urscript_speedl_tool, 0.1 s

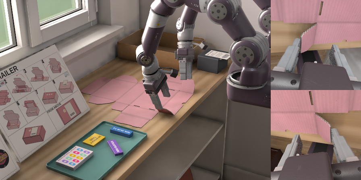R 204 807 1795, 1 93 -35, 41 32 85, 61. L 89 808 1576, 30 93 20, 47 -32 82, 62. Base. Camera 877, -1 44 90, 100 2 0

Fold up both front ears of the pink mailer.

speedl(in_tool([-0.001, -0.081, -0.019, 0.50, 0.05, 0.11]), a=5) # right
rq_move(92) # right
speedl(in_tool([-0.001, 0.080, -0.019, -0.51, 0.04, -0.06]), a=5) # left
rq_move(92) # left
set_base([0.000, 0.000, 0.00])
